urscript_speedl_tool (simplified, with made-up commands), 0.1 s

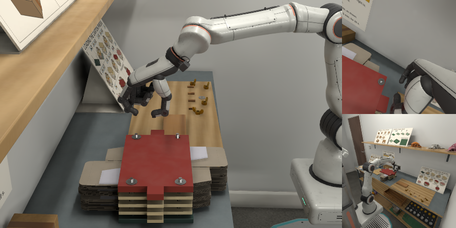R -73 604 1277, -4 100 0, -99 -4 16, 21, tips 24 37 154, 24 96 156, 9 62 106, -14 57 94, -30 55 85. Base. Camera 759, 0 42 91, 100 -1 0

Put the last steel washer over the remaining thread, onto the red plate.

speedl(in_tool([-0.234, -0.056, -0.003, -0.01, -0.05, -0.08]), a=5)
rq_move(217)
set_thumb([0.000, 0.000, 0.000])
set_index([0.000, 0.000, 0.000])
set_middle([0.000, 0.000, 0.000])
set_ring([0.000, 0.000, 0.000])
set_little([0.000, 0.000, 0.000])
set_base([0.000, 0.000, 0.00])
